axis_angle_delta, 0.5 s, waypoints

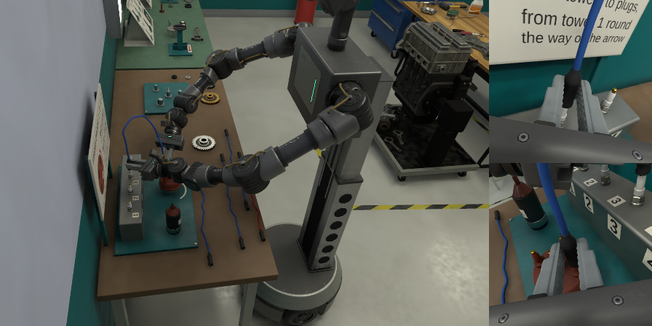R 654 -41 145, 33 86 -40, 93 -36 0, 16. L 778 8 192, 83 -51 -21, -52 -85 0, 16. Base. Camera 693 1225 1251, -21 -72 -66, -97 21 8

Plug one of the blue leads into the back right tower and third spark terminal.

right position: 0.0 0.0 -2.3; rotation: -0.98 0.18 0.08 0.9; gripper: 0.0
left position: -0.1 0.0 -2.3; rotation: 0.63 0.76 0.17 0.5; gripper: 0.0
base: 0.0 0.0 0.0
